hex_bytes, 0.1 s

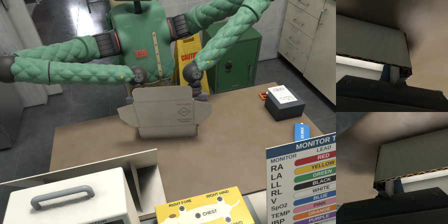R -184 813 846, -1 90 -43, 100 0 -2, 10. L 50 812 839, 0 90 -44, 100 0 -2, 10. Base. Camera 832, -6 67 74, 100 8 0

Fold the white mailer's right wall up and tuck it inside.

806805804800800800EB680580480E800800800EA3800800800
